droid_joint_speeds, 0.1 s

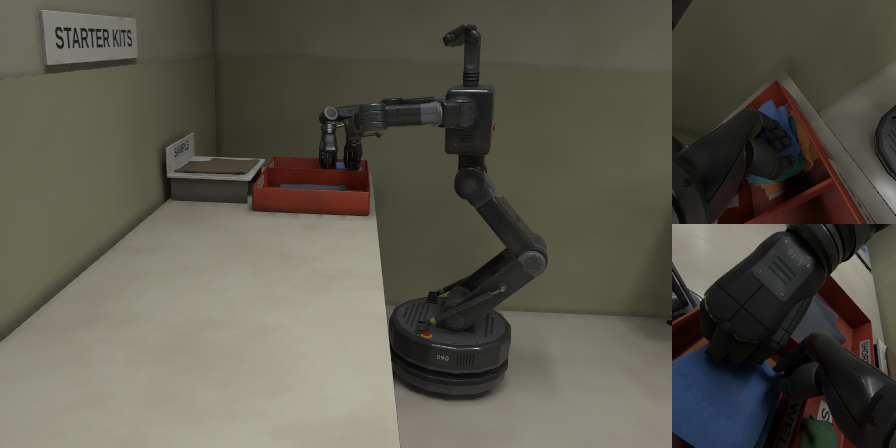R joints 84 2 -88 43 113 -75 -74, 548 44 81, 3 -10 -99, -33 94 -10, 2, tips 20 33 125, 25 51 126, 4 49 126, -13 47 122, -28 49 109. L joints 90 35 -103 101 94 -40 -15, 446 26 77, 0 0 -100, -22 98 0, 14, tips 14 -33 124, 21 -61 125, 4 -62 125, -12 -58 121, -28 -60 110. Torso joints 284. Base. Camera -141 2478 602, 25 -92 -29, -96 -27 4

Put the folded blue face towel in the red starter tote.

[0.01, -0.01, 0.00, 0.01, -0.01, 0.00, 0.02, 1.00, -0.010, -0.085, 0.030, 0.008, 0.067, 0.019, -0.004, 0.064, 0.011, 0.000, 0.037, -0.005, -0.005, 0.048, 0.005, 0.02, 0.02, 0.01, 0.02, 0.02, -0.02, 0.00, 0.83, 0.003, 0.019, 0.000, 0.000, -0.019, 0.001, 0.000, -0.015, -0.005, -0.007, -0.019, -0.004, 0.000, -0.034, 0.000, 0.000, 0.000, 0.000, 0.00]
